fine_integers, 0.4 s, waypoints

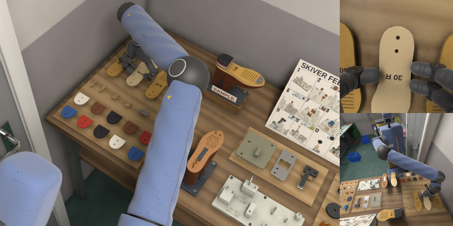R 961 25 31, -1 0 -100, 27 96 0, 43, tips 0 -35 160, 15 30 160, -15 31 160. Base. Camera -167 -329 1384, 58 10 -81, 28 -96 8
96110,2484,3106,-4325,-31053,-33,4348,0,-3527,15975,1517,2999,16022,-1517,3145,16048,0,0,0

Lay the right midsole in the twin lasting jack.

94096,536,8839,-4327,-31049,-42,2879,0,-2567,15564,1517,2372,15810,-1517,2329,15791,-1,-1,2
